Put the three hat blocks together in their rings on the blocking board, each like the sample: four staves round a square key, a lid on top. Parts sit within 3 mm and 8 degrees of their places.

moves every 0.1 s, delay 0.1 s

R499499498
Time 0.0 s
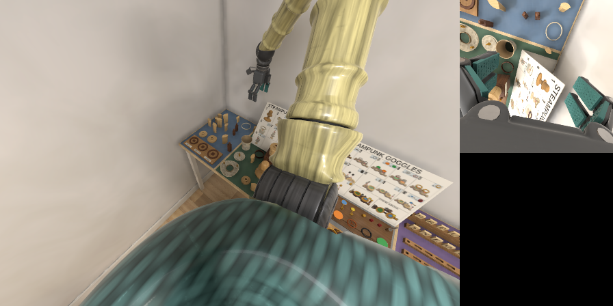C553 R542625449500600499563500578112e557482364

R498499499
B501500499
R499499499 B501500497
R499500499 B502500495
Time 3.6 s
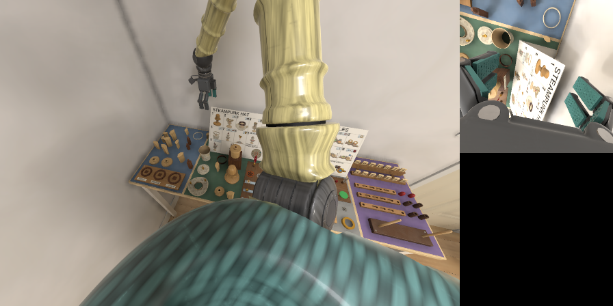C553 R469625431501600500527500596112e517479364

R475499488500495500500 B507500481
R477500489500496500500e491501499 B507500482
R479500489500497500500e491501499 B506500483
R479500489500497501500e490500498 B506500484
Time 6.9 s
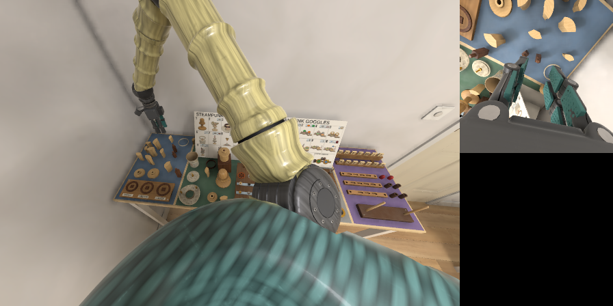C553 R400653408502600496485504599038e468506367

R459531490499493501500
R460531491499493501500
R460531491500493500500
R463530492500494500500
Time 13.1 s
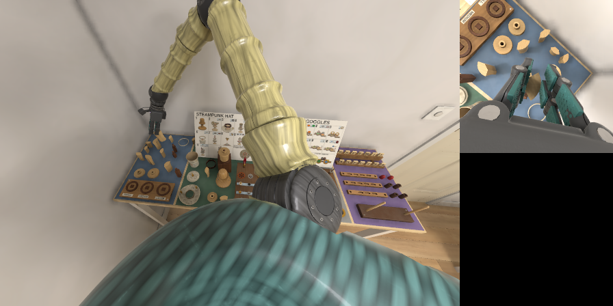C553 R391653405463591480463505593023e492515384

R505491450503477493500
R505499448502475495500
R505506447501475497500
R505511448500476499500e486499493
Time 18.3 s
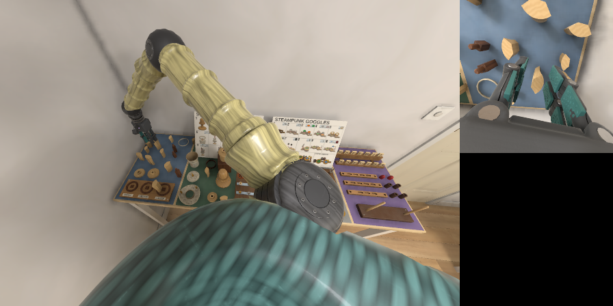C553 R374679412505600495406506534038e454543373

hold
hold
hold
R500507499501499501500
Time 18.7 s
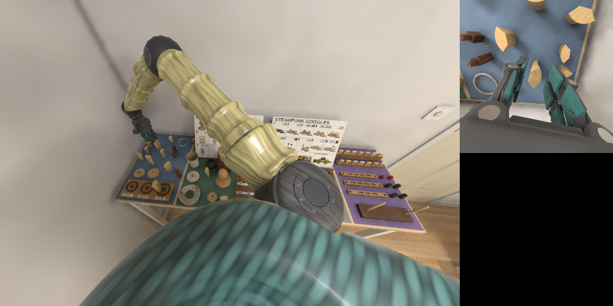C553 R373681415506600497407507535038e452546373

R500515499
R500519499
R500517500
R499513500
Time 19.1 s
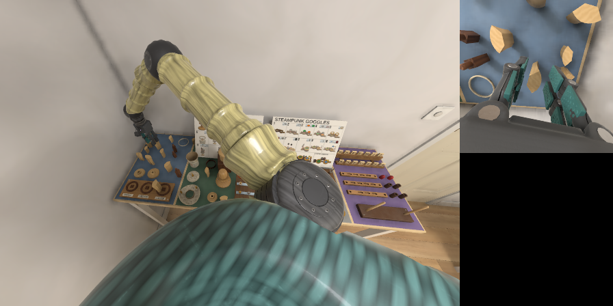C553 R373686415505600498406506534038e451549373

R500510499
R500506498
hold
hold
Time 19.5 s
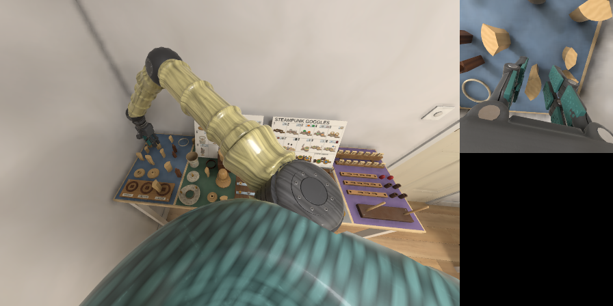C553 R373691415505600498406506534038e450553373

R500499500500500500479
hold
hold
hold
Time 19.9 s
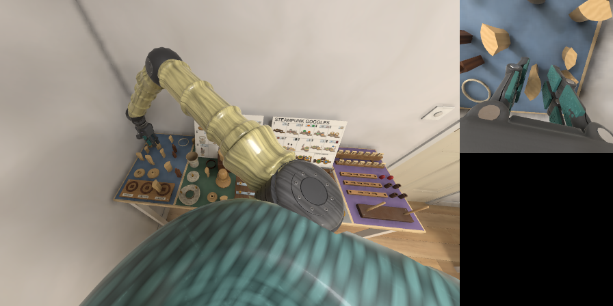C553 R373691415505600498406505534024e450553373

hold
hold
R500500499500500500494e503502503
Re510506509
Re515509513
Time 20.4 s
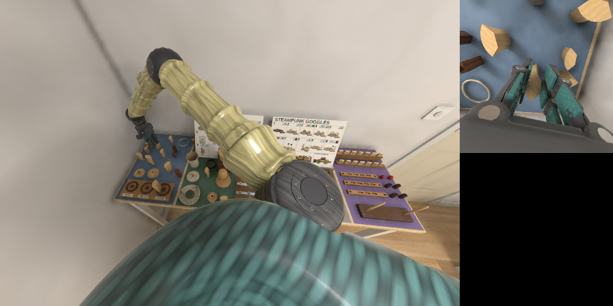C553 R373691415505600498406506534023e450553373

R501500501e517512515
Re518513515
Re517514514
Re516515513
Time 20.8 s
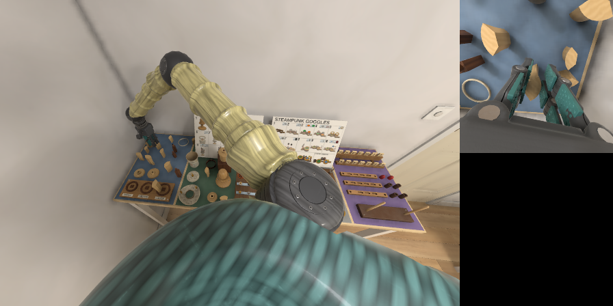C553 R373690415505600498406506534023e457558379

Re517515512
Re518517512
R501492500
R500481499
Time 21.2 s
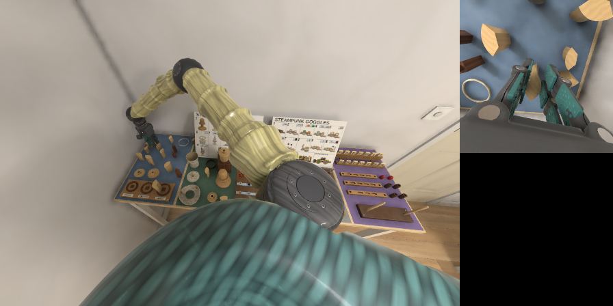C553 R373691415505600498406506534023e464564384

R501467493500503500500e510475503
R504457486500507500500e514466504
R507454478500514500500e515458502
R510458470500521499500e513456499
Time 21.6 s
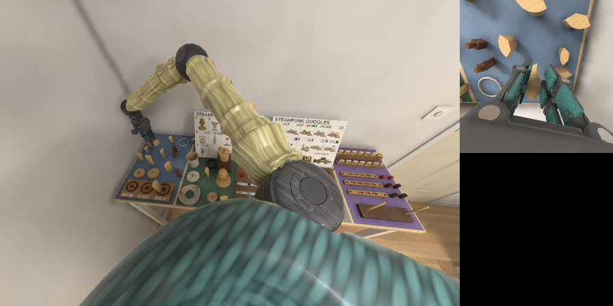C553 R374678412504600498408505539023e469554386

R511465463500525499500
R511470461499528499500
R512474459499531500500
R513477459499532499500
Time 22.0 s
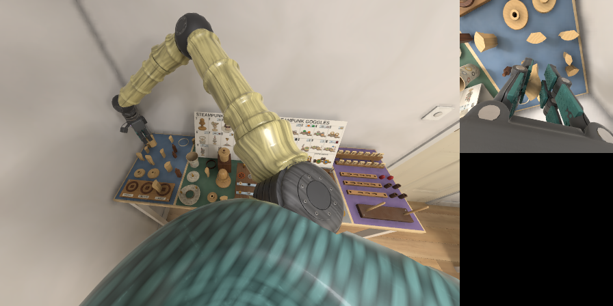C553 R378663398503600498427504568023e474536385

R513480460499533499500e503464487
R512483461499534499500e502466485
R512486462499535500500e499465482
R513488463500536500500e495465479
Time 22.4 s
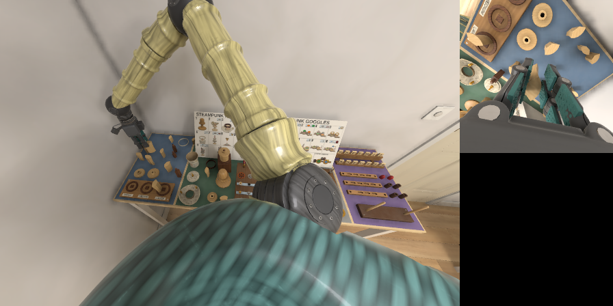C553 R385653379502600496474505596023e476519379

R513489463500536499500
R512491465500536499500
R511492467500537500500
R511494468499537500500
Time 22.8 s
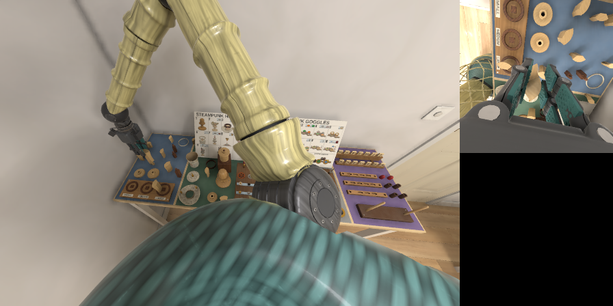C553 R390649364499600496528504596023e472504368

R511495469499537500500e486472466
R511496471500537500500e484474463
R511498473500537500500
R511499474500537499500
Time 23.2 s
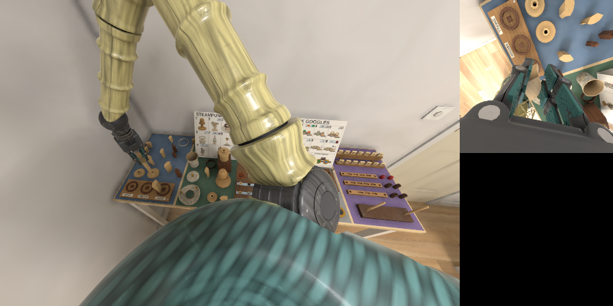C553 R395647351497600497574504567023e466491352

R510500475500537499500
R510501477500537500500
R510502479500538500500
R509504481500538500500
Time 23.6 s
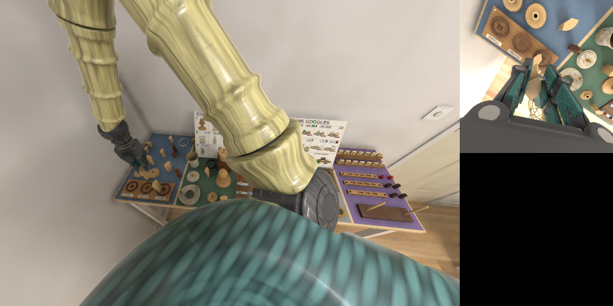C553 R399647341496600499599504517023e457483334

R508506482500537500500e484496469
R508507483500537500500e485498472
R508508486500538500500
R508509487500538500500
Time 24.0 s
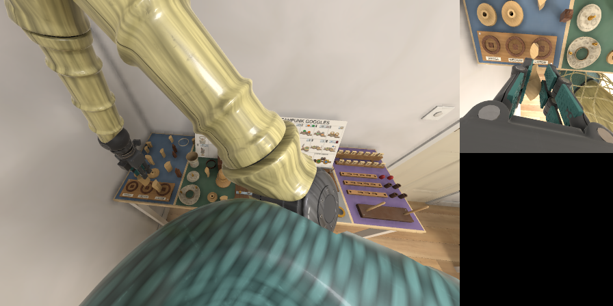C553 R403650334497600502592504461023e449481318

R508511488500537500500
R507514491500537500500
R507518494500538500500
R506521496500538500500
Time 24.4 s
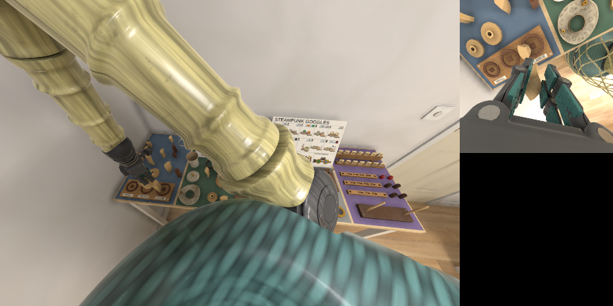C553 R406655330499600504556504417023e441483307

R505525498501537500500
R505531500501535500500
R504539502500529500500
R502544504500521501500
